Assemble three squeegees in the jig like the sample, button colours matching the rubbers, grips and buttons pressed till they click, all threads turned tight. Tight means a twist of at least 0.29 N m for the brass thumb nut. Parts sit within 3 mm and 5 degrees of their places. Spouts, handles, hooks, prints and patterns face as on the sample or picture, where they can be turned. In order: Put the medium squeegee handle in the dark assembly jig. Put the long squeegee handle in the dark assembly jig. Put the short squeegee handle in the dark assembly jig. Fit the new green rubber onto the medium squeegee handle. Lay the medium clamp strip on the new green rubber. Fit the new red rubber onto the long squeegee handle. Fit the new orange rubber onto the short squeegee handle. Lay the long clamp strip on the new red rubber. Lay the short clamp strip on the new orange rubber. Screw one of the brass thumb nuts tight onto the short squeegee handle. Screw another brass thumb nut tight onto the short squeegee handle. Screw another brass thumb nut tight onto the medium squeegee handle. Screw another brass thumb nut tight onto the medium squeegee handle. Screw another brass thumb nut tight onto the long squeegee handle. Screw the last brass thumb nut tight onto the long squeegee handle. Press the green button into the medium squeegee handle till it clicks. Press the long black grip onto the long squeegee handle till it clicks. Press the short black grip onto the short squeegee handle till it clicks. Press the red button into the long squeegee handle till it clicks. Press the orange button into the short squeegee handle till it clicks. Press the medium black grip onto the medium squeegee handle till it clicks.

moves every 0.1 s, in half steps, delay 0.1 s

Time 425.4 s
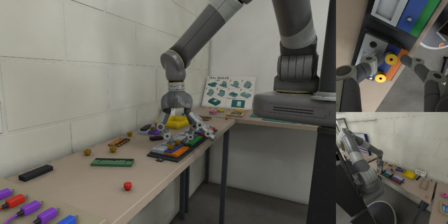C509 R513556451505600499600495492032t500472676i530624657m500526678r470621660e575426409

R500494500t500498500m500501501
R498482501
R496474500500492500500m500501500
R490472499498476501500
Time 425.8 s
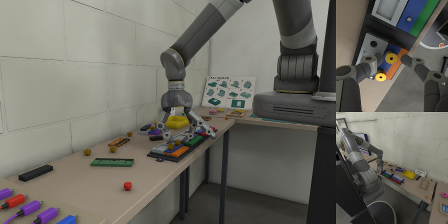C509 R513555451505600499600495492033t500471676i530623658m500527678r470624657e576425410

R480476498498454501500
R468486497497434502500
R462494494497420502500
R460498495495414503500
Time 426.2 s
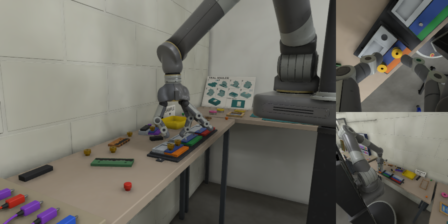C509 R509549450505600500598495518035t500470676i530623658m500528678r470625657e576421415

R460498495495410503500
R458498494495410503500
R458500494495410503500
R459500493496412505500
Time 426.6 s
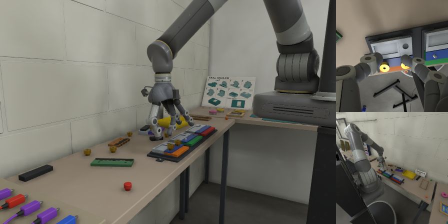C509 R500549449504600499565498576035t500470676i530623658m500528678r470625657e570418425

R460498495498412504500
R460498495498410504500
R459500493496410505500
R458500494496412505500e476508530
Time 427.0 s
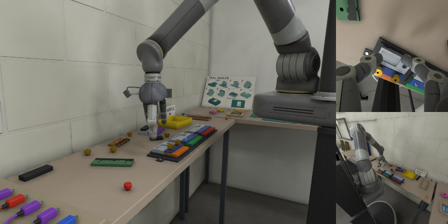C509 R491549448503600499502501600035t500470676i530623658m500528678r470625657e564418434

R460500495498412504500
R460500495498410504500
R459500496499410505500
R460500495499412505500
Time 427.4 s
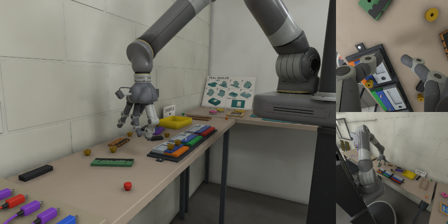C509 R481549446501600497431503572035t500470676i530623658m500528678r470625657e558420441

R461500492499412505500
R460500495499410505500
R459498496500410504500
R459500496500410504500
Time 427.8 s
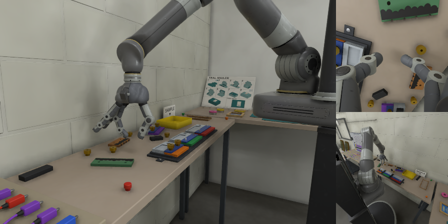C509 R473549445500600497402500520035t500470676i530623658m500528678r470625657e553423449

R459500493499410505500
R458500494499412505500e476522523
R450500494501418506500
R437500490501430506500
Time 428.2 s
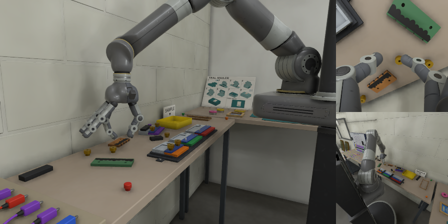C509 R463549444499600496412497452035t500470676i530623658m500528678r470625657e547428455

R423500491500450504500
R418502489499476503500
R417506488500490500500
R427516489
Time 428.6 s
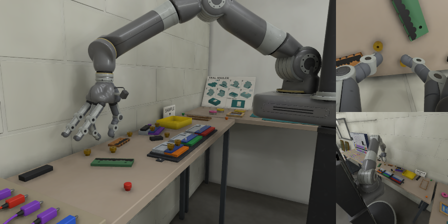C509 R446549442498600496444495417035t500470676i530623658m500528678r470625657e538441457

R442528492499500503500
R466532494
R487528498
R497516499
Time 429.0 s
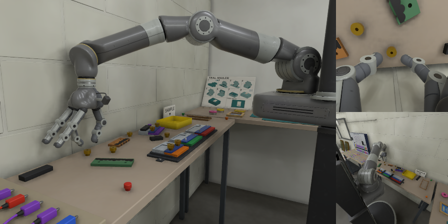C509 R434554440498600496446495416035t500470676i530623658m500528678r470625657e530461456

hold
hold
hold
R501510502
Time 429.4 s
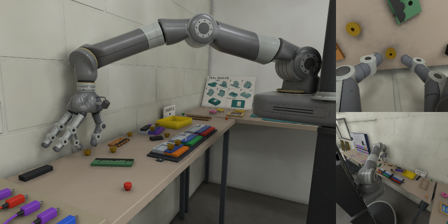C509 R433556440497600495446495416035t500470676i530623658m500528678r470625657e530462456

R501522502
R501526502
R500524500
R502514499
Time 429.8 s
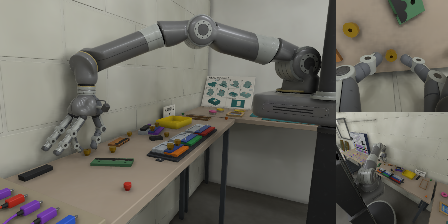C509 R433560440497600495446495416035t500470676i530623658m500528678r470625657e529463456

hold
hold
hold
Rt500505500m500496500
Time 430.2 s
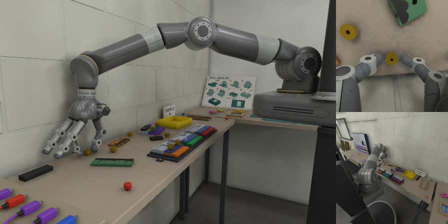C509 R433562440497600495446495416035t500470676i530623658m500528678r470625657e529464456

R500500500t500506500m500495500
hold
Rt500506500m500495500
Rt500505500m500495500
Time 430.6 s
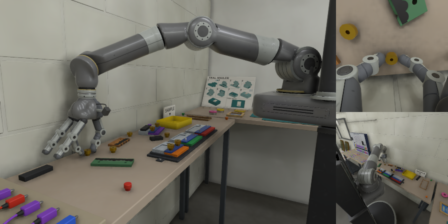C509 R433562440497600495446495416025t500475676i530623658m500523678r470625657e529464456

Rt500502500m500499500
Rt500503499i500499501m500496499r500496503
Ri500497503r500494505
R500498500t500504499i500496504m500494499r500493506
R500486500i500496504r500492506
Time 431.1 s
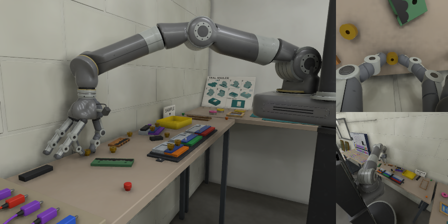C509 R433562440497600495446495416020t500478676i530622659m500521678r470621660e529464456

R501472502r500493505
R509450504500496500500i500498502m500495498
R521436509502488499500i500497502r500497502
R540436514502474499500
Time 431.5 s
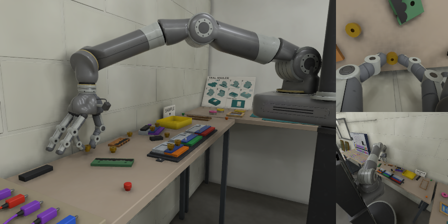C509 R434556440497600495446495416020t500478676i530617663m500521679r470613666e530460456

R565454520502462499500
R582476527502454499500i500497502r500498501
R591490531502448499500
R600498533502440499500i500496502
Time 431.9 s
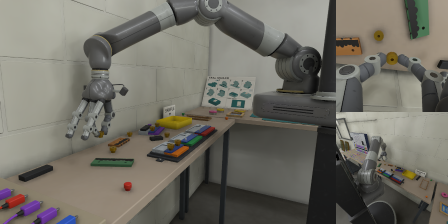C509 R444546444498600496466495406020t500478676i530614665m500521678r470612667e539439460

R609500537501434497500
R617500539501432497500
R617498539501432497500
R617498539501432497500e562444531
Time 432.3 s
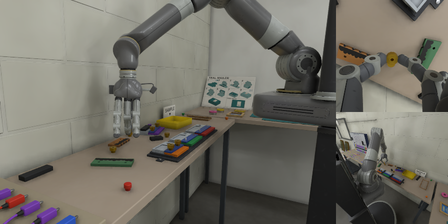C509 R467546451499600496513496401020t500478676i530610668m500521678r470610668e552422470

R617500539501432497500
R617500539500430496500
R614500538500432496500
R606502536500438496500
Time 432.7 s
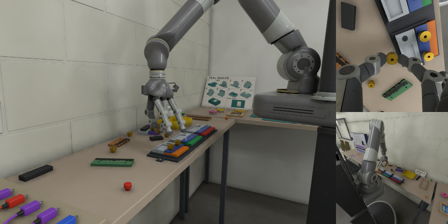C509 R497546460502600497567497426020t500478676i530610668m500521678r470610668e566409477

R593502530498446497500
R571506524498458497500
R549514518499470498500
R527518510501484497500
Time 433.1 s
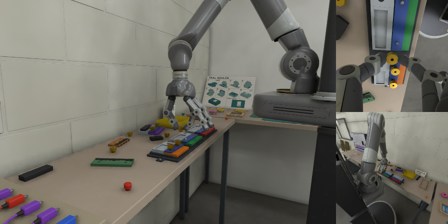C509 R518547467504600498592496460020t500478676i530610668m500521678r470610668e578403482

R511520503501494497500
R503516501
R500508500
hold
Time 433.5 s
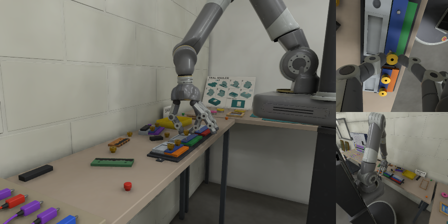C509 R521551468505600498594495467020t500478676i530610668m500521678r470610668e577404483

hold
hold
R498502501
R497504502
R497506502
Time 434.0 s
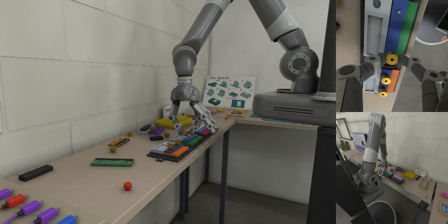C509 R521551468505600498594495467020t500478676i530610668m500521678r470610668e576404483

R500508500
R500508500
R500508500
R500508500
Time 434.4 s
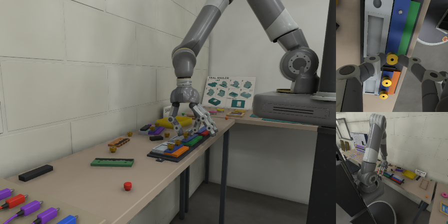C509 R521553468505600498594495467020t500478676i530610668m500521678r470610668e575405483

R500510500
hold
hold
R500498500
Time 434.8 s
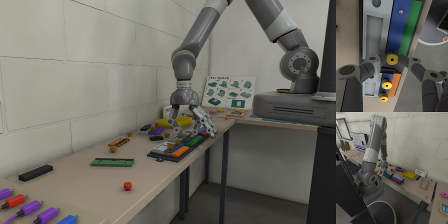C509 R521555468505600498594494467020t500478676i530610668m500521678r470610668e573406484

hold
R500498500500504500500
R500498500500524500500
R500500500500548500500
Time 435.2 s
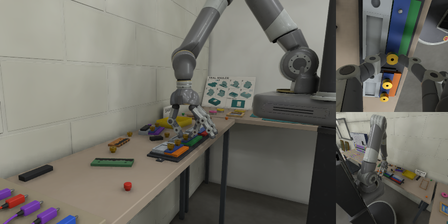C509 R521555468505600498593494464020t500478676i530610668m500521678r470610668e574406483

R502500499500578500500
R502500499500602500500e506492471
R502500499500612500500
R500500500501612502500
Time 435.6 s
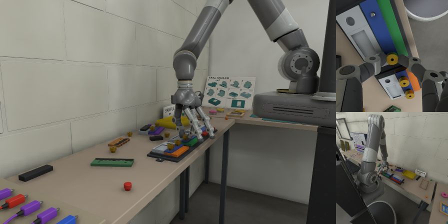C509 R521555468503600495552495415019t500478676i530610668m500521678r470610668e574405480

R500500500500612500500
R502500499500614500500
R502500499500612500500
R499500498500608500500e504496459
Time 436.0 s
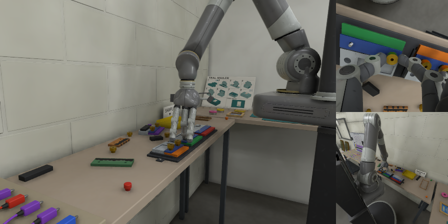C509 R521555468499600495478495403019t500478676i530610668m500521678r470610668e576403473

R499502498500608500500
R499500498500608500500
R500500500500608500500
R500502500500608500500
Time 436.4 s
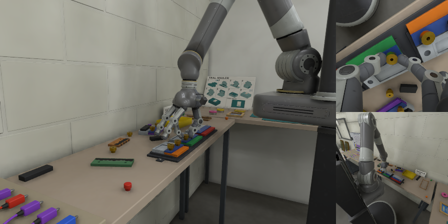C509 R521555468496600497413495451019t500477676i530610668m500520678r470610668e577403464

R499500498500606500500
R500500500502606499500
R500502500502610499500e498510441
R497502499501612502500
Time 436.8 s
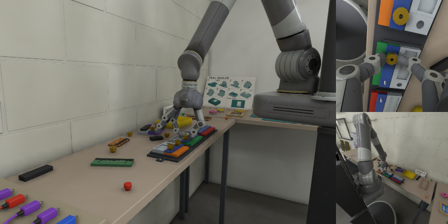C509 R521555468496600502409495542020t500477676i530610668m500520678r470610668e577403455

R498500501501612502500
R498500501500612500500
R498502501500614500500
R500502500500614500500e493528435
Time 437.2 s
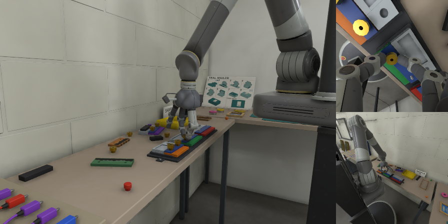C509 R521555468499600505474495596019t500477676i530610668m500520678r470610668e576406442

R500500500500612500500
R498500501502612499500
R498502501502614499500
R500502500500614500500
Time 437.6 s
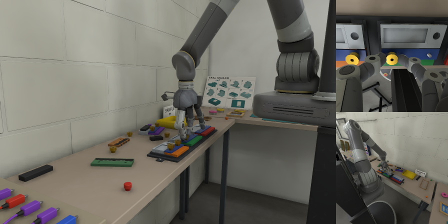C509 R521555468503600504557495582020t500477676i530610668m500520678r470610668e575413429

R501500502500612500500
R501502502500612500500
R500502500500612500500
R500500500500612500500
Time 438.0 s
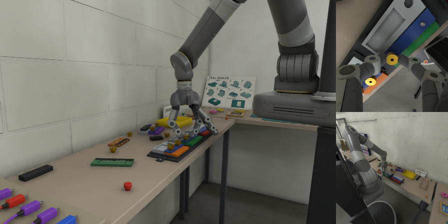C509 R521555468505600500600495508020t500478676i530610668m500521678r470610668e573422417

R501500502500598500500
R501502502500574500500
R500502500500544500500
hold
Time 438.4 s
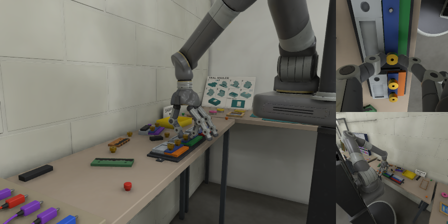C509 R521555468504600497583495445020t500478676i530610668m500521678r470610668e571431408

hold
Rm500496499
R500500500500494500500t500502499m500498499
R500500500500486500500t500499500m500501500
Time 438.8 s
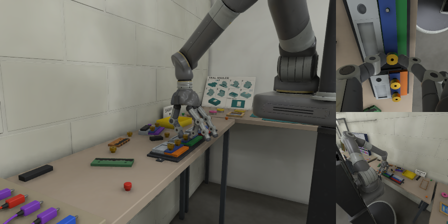C509 R521555468504600497582495442020t500478676i530610668m500521678r470610668e571431408

R500500500500466500500t500498500m500502500
R502500499500442500500t500497500m500503500
R503500501500416500500t500496500m500504500
R501500502500398500500t500493500i500505497m500504500r500505497
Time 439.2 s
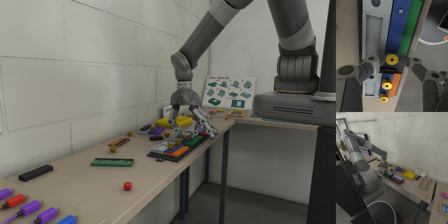C509 R521555468505600498594495466024t500476676i530610668m500523678r470610668e572428411

R500500500500390500500t500495500i500509494r500510493
R500500500500388500500i500510493r500511492
R500500500500388500500t500500499i500509493r500509493
R500498500500388500500i500506495
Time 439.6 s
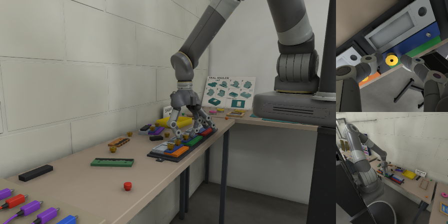C509 R521556468504600503583495555033t500470676i530619661m500527678r470620661e573418421

R500498500500388500500r500503497
R502500499500388500500i500502498
R503500501500390500500
R501498502500390500500r500501499
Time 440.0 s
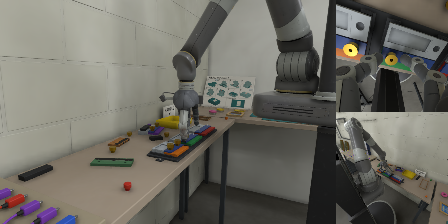C509 R521556468501600505511495599032t500471676i530624657m500527678r470624658e575410434

R500498500500388500500e506480550
R500500500500388500500
R503500501500390500500
R501500502500390500500
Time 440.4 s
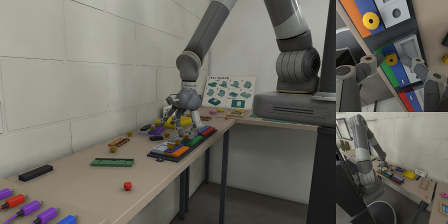C509 R521555468497600504440494580032t500471676i530624657m500527678r470624657e576406445

R500500500499390498500
R500500500499394498500
R501500502500394500500
R501498502498394501500
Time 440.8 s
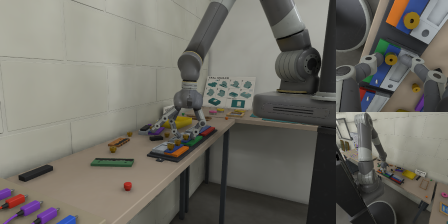C509 R521556468495600501400495508032t500471676i530624657m500527678r470624657e576403457

R500498500497394499500e498498540
R500500500499394498500
R500502500500392500500
R499500503500390500500
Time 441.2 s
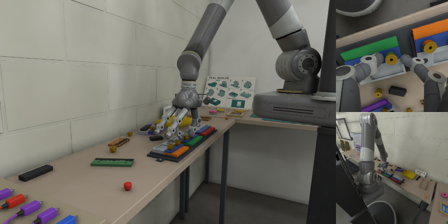C509 R521555468496600496427495432032t500471676i530624657m500527678r470624657e576403467

R499500503500390500500
R500500500500390500500
R499500498500388500500
R500500500500388500500
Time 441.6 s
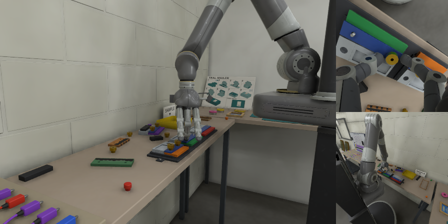C509 R521555468500600495504495400032t500471676i530624657m500527678r470624657e575404475

R500500500499388498500e493508525
R500500500499390498500
R500500500500406500500
R500500500500432500500
